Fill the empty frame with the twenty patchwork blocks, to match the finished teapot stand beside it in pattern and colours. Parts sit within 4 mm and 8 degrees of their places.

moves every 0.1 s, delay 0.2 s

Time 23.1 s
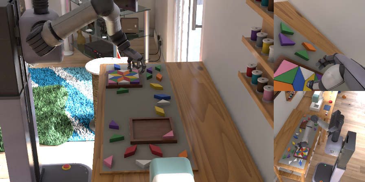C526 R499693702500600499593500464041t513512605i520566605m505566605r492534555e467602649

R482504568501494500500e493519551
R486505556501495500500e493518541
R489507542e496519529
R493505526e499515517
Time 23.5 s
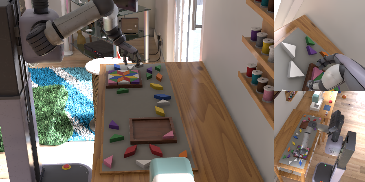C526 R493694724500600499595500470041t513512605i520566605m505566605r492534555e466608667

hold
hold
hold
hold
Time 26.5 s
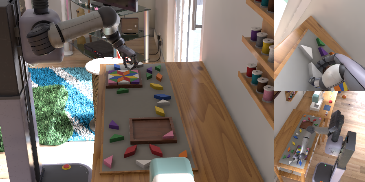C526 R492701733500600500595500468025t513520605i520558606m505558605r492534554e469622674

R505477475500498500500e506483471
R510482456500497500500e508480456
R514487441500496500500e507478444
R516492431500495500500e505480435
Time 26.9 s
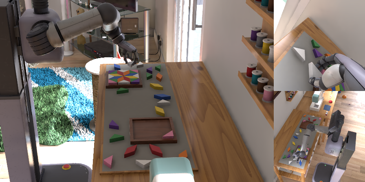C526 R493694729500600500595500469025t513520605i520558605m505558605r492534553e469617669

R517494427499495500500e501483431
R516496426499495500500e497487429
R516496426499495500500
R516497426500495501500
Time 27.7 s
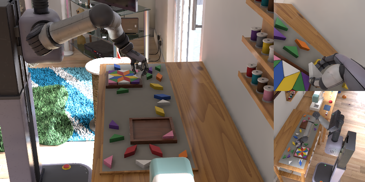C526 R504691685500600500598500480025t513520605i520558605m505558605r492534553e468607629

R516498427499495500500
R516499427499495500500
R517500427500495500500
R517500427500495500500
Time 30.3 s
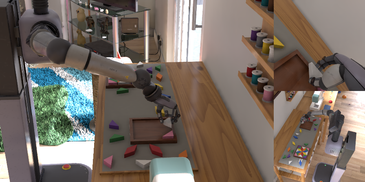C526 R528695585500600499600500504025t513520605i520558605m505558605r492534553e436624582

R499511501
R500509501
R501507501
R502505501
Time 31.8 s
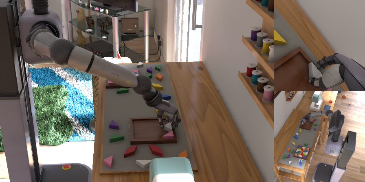C526 R529700585500600499600500505025t513520605i520558605m505558605r492534553e438626583

R500497501t500496500i500504500m500505500
R500494501t500492500i500507500m500508500r500500501
R500490501t500494500m500506500r500500502
R499486503
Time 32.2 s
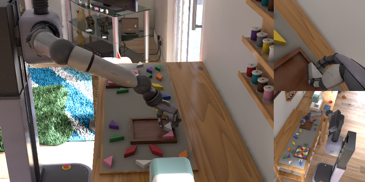C526 R529700585500600499600500505032t513517605i520561605m505561606r492534553e438626583

R498485513t500499499r500500502e494496498
R497485527
R495488547
R494491562e505481507
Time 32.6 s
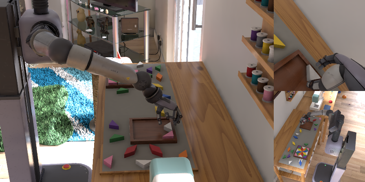C526 R529697587500600499600500505042t513512605i520566605m505566606r492534555e437625583

R493493572500501500500e511479511
R493495576e516479515
R492495578e520481518
R492496578501501500500e524484521
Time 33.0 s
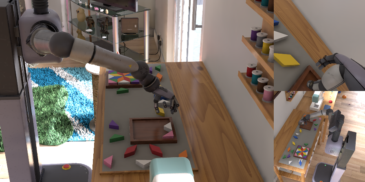C526 R527694605500600499600500504042t513512604i520566605m505566606r492534555e438620585

R492496578e527486524
R492497578501501500500e530487528
R492498578e532489532
R492498579e533490536
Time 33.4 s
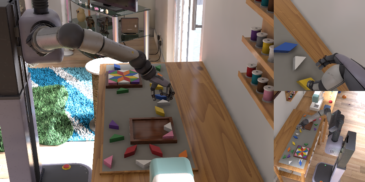C526 R525693629500600499600500503042t513512604i520566605m505566606r492534555e445614591

R492499579500501500500
R492499579
R492500578501501500500
R492500578501501500500
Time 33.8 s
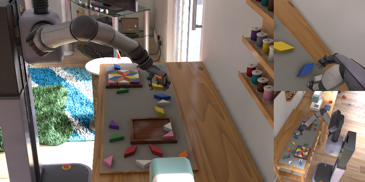C526 R523692653500600499600500502042t513512604i520566605m505566606r492534555e455610602

R492501578
R492501578e526504557
R491502579500501500500e523507559
R491503579
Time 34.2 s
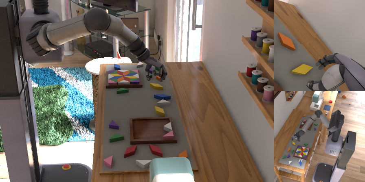C526 R521692677500600499600500501042t513512604i520566605m505566606r492534555e465609618

R491503579
R492503578
R492503575501501499500e506515561
R492504569e503518557
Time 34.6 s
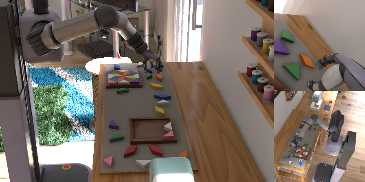C526 R518693701500600499600500500042t513512604i520566605m505566606r492534555e471611637

R493506557
R494506543
R496505526
R498503513
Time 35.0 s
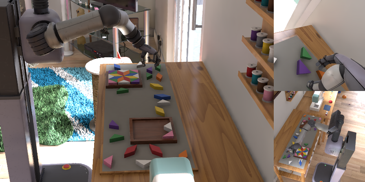C526 R516695721500600499600500499042t513512604i520566605m505566606r492534555e473616655

R499501505
hold
hold
hold
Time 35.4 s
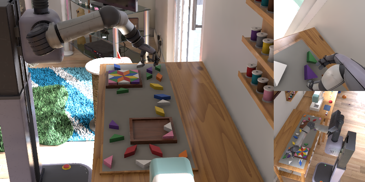C526 R515696726500600500600500499042t513512604i520566605m505566606r492534555e472618661

R500506500
R500513499500501500500
R500517499
R500516500
R500512500
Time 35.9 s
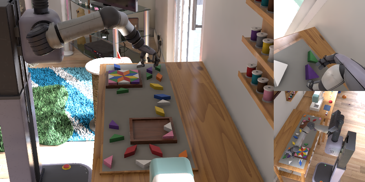C526 R516698726500600500600500499042t513512604i520566605m505566606r492534555e472619662

R500508500
hold
hold
hold
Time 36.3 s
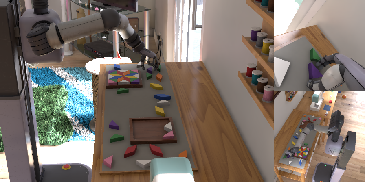C526 R516702726500600500600500499042t513512604i520566605m505566606r492534555e473621663

hold
Rt500505500i500496500m500495500
Ri500495500
Rt500505500i500495500m500494500
Rt500504500i500495500m500494500
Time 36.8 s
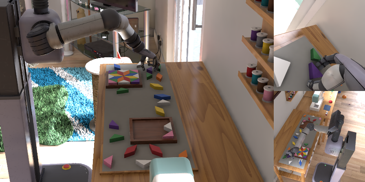C526 R516703726500600500600500499038t513514604i520565605m505564606r492534555e473621663

Rt500504500i500495500m500494500
Ri500495500m500494500
Rt500504500i500495500m500494500
Rt500499500i500495500m500499499
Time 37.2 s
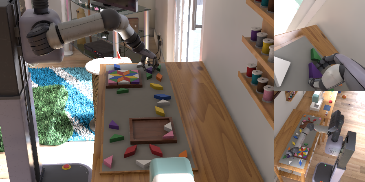C526 R516703726500600500600500499027t513518604i520558605m505557606r492534555e473621663

Rt500502500i500499500m500498499
Rt500505499m500497498r500500499
R499499500m500497499r500500498
R499496500t500506499i499498499
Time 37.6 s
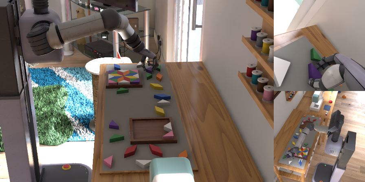C526 R516703726500600500600500499026t513517605i520556606m505556605r492534555e473621663

R499491500t500505499r500500498
R499484500
R499478498500501500500e499489493
R500475488500506500500e499486488
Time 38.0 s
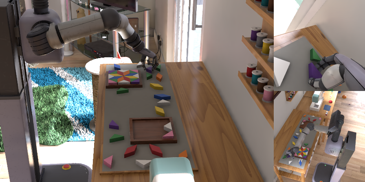C526 R516701726500600500600500499025t513518604i520556605m505555605r492534553e473621663

R502477476500513500500e500487483
R503482464500519500500
R503488457500523500500
R504493453499525500500
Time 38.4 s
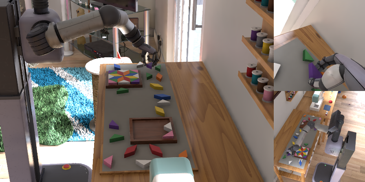C526 R516694722500600500600500491025t513518604i520556605m505555605r492534553e472617660

R504495451499526500500
R504496451499526500500e500494478
R504496450500526500500
R503497450500526500500
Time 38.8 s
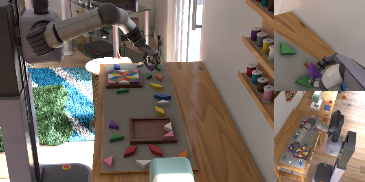C526 R518692708500600500594500465025t513518604i520556605m505555605r492534553e472613653

R504497450500526500500
R503497451499526500500
R504497451499526500500e499499478
R504497451499526500500e499501477
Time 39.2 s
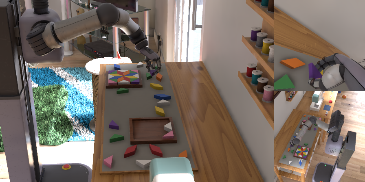C526 R519691692500600500581500441025t513518604i520556605m505555605r492534553e472611646

R504498451500526500500
R504498451500526500500
R503498451500526500500
R503498451500526500500
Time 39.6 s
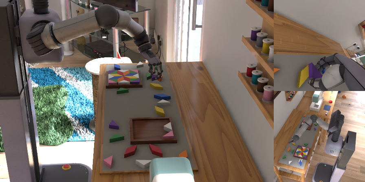C526 R521691677500600500561500421025t513518604i520556605m505555605r492534553e472611639

R503499451500526500500e497503479
R504499451499526500500e498506480
R504500451499526500500e498508480
R504500451499526500500e498508481
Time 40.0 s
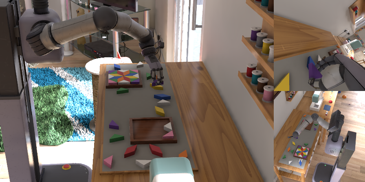C526 R522690661500600500537500407025t513518604i520556605m505555605r492534553e471611633

R504500451500526500500
R503500451500526500500
R503501451500526500500
R503501451500526500500
